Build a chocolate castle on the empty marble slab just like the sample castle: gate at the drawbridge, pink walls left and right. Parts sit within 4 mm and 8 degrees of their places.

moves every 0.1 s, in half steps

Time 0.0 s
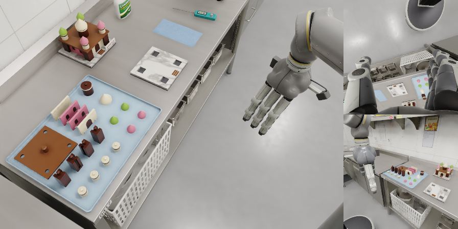C555 R580673378500600500423500436152t500408676i530590678m500590678r470590678e576569286

hold
B500500497
B500500489
B500500477
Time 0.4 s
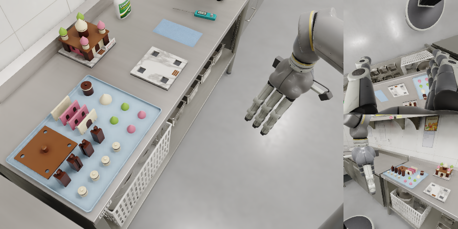C555 R582672378500600500421500438152t500408676i530590678m500590678r470590678e577569285

R503500500 B500500466
B500500456
B500500447
B500500439
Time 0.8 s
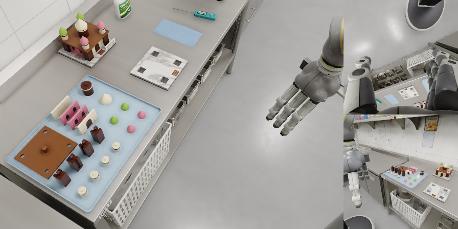C555 R601673375500600500413500450152t500408676i530590678m500590678r470590678e581569284

R502500499 B500500432
B500500427
B500500424
B500500423
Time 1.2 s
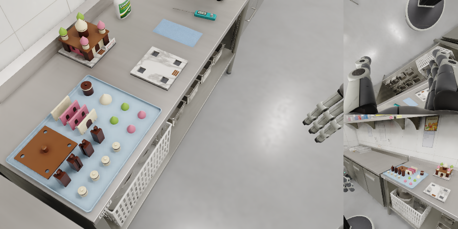C555 R625673367500600500405500468152t500408676i530590678m500590678r470590678e588569281

B500500423
B500500424
B500500428
B500500433
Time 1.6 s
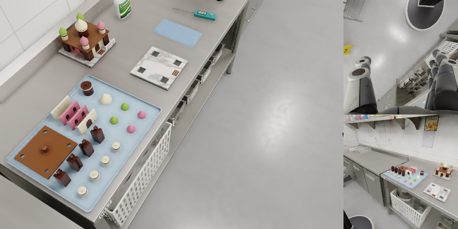C555 R653673349500600500400500493152t500408676i530590678m500590678r470590678e595569276

B500500439
B500500447
B500500456
B500500467
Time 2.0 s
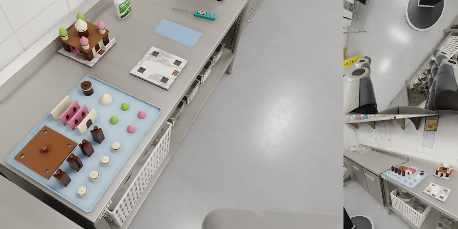C555 R668673336500600500400500508152t500408676i530590678m500590678r470590678e599569272

R495500497 B500500476
R488496494 B500500488
B503500500
B510500510
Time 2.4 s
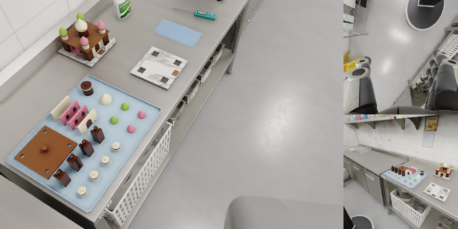C555 R670672333500600500401500511152t500408676i530590678m500590678r470590678e598569271

B520500519
B530501528
R494500505 B539501537
R495502504 B546502543
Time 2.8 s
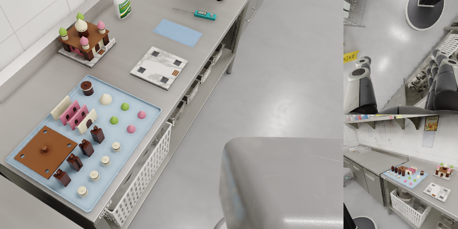C555 R662672357500600500400500502152t500408676i530590678m500590678r470590678e597569286

B553503549
B559503553
B564503556
R517506502 B566504560
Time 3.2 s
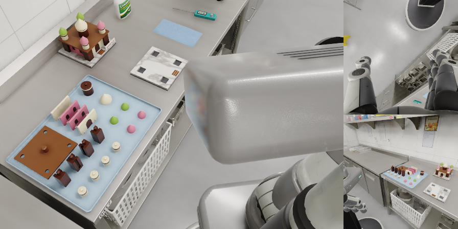C555 R644673398500600500401500485152t500408676i530590678m500590678r470590678e594569315

B567504562
B567504560
B566504558
B562503555
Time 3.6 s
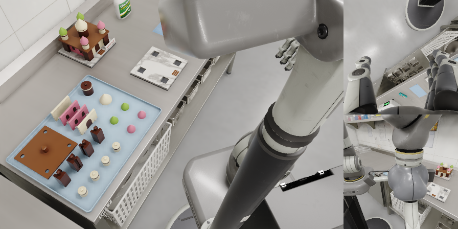C555 R615673438500600500406500467152t500408676i530590678m500590678r470590678e582569348

B557503550
B551503546
B543502539
B535502530
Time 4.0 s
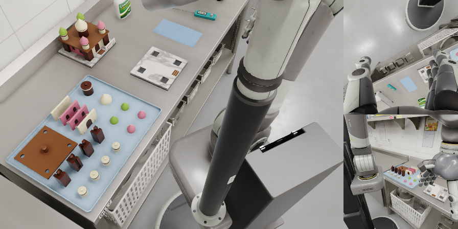C555 R590673464500600500411500454152t500408676i530590678m500590678r470590678e569569372

B526501523
R502498496 B516501513
B506501506
R506498495
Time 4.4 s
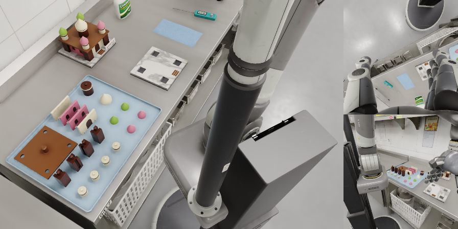C555 R583673470500600500413500451152t500408676i530590678m500590678r470590678e564569379

R505500496
hold
hold
hold
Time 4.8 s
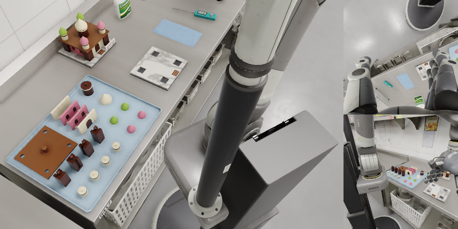C555 R583673469500600500413500451152t500408676i530590678m500590678r470590678e564569379

hold
R491496495500502500500t500504500i500496500m500496500r500496500 B500500500
R476492486500504500500t500512500i500488500m500488500r500488500
R454496470500508500500i500489500m500489500r500489500
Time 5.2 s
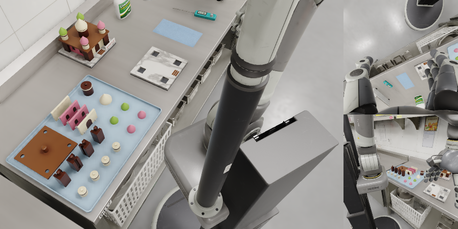C555 R580672467500600500412500453142t500416677i530581679m500581679r470581679e561568377

R431504455500512500500t500510499i500490499m500490499r500490499
R417510446500514500500t500508499i500490499m500490499r500490499
R411516446500514500500t500507500i500489500m500489500r500489500
R410520444500516500500t500506500i500488500m500488500r500488500
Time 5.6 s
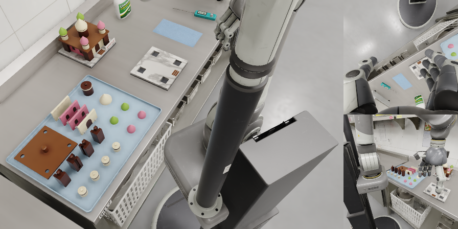C555 R561675456501600501407501463120t500425676i530568678m500568678r470568678e547566368

R412520444498516501500t500507500i500488500m500488500r500488500
R411522443498516501500t500508500i500488500m500488500r500488500
R412524444498514501500t500508499i500488500m500488500r500488500e437506453
R411524443498514501500t500509499i500488500m500488500r500488500
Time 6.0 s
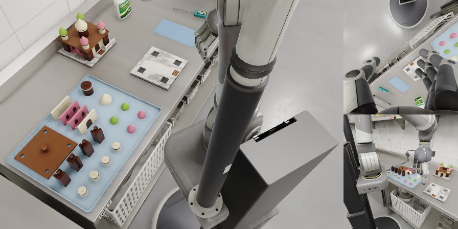C555 R542680443501600500403501475096t500434676i530553678m500553678r470553678e532566357

R412524444500516503500t500510500i500488500m500488500r500488500e463508450
R411524446500516503500t500511500i500488500m500488500r500488500e491504453
R412526444498514501500t500511500i500488500m500488500r500488500e509502460
R414526446498514501500t500511500i500490500m500490500r500490500e518500468
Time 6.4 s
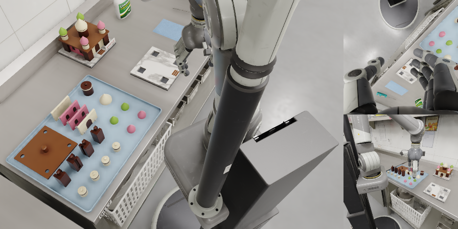C555 R522685431501600500401501486070t500446676i530539678m500539678r470539678e527567346

R414526446500516503500t500512500i500495500m500495500r500495500e525498477
R412526444500516503500t500512500i500496500m500496500r500496500e531498488
R412528444500514503500t500512500i500498500m500498500r500498500e531496501
R411528446500514503500t500501500
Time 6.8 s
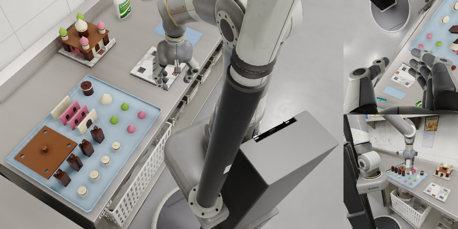C555 R505691420501600501400501497053t500457676i530534678m500534678r470534678e533567343

R411528446498516504500t500507499i500495499m500495499r500495499
R411528446498516501500t500505500i500499500m500499500r500499500
R412528447498514501500i500501500m500501500r500501500
R421526455500512503500t500504499i500499500m500499500r500499500e499496544
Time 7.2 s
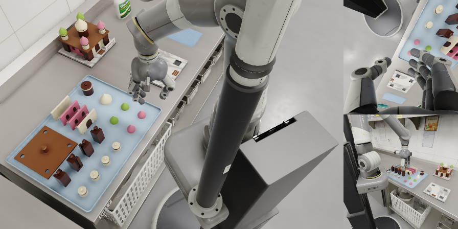C555 R486697408502600500400502509046t500463676i530532678m500532678r470532678e534566348

R431522461500512503500t500502500i500501500m500501500r500501500
R437520463500510503500t500501500
R444518468498508504500e527502611
R449516474498508504500e516508607
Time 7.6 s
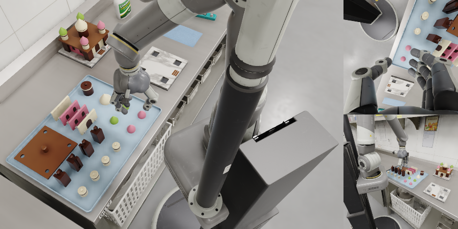C555 R471702399501600500402501518045t500464676i530533678m500533678r470533678e537566367

R450516473500508503500e498514594
R445518467501510502500e482520590
R436522461501512502500e466530593
R430526456498512501500e448538592
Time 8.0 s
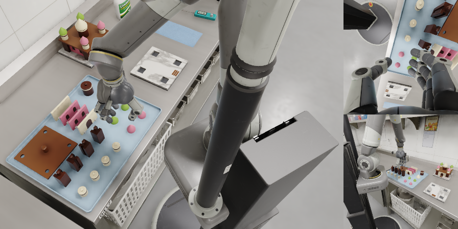C555 R460706393501600500403500524045t500464676i530533678m500533678r470533678e533571388

R424528453498512501500e435544585
R422528450501514502500e425548567
R421530448501514502500e416544539
R418530448500514503500e412540514
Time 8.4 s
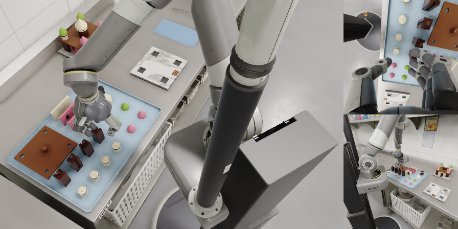C555 R441713380501600500406501535045t500464676i530533678m500533678r470533678e516581403

R417532446500516503500e410540502
R417532446501516502500e411544494
R419534449501514502500
R423534451500512503500
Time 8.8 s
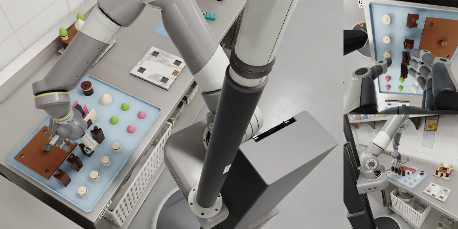C555 R422721369501600500411501546045t500464676i530533678m500533678r470533678e496591402

R443530463500510503500
R464522477500506503500
R483512491
R494502499500502503500
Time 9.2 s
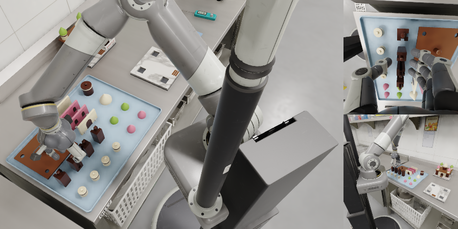C555 R415726365501600500413501549045t500464676i530533678m500533678r470533678e486597400

hold
hold
hold
hold
R500514503500498500500
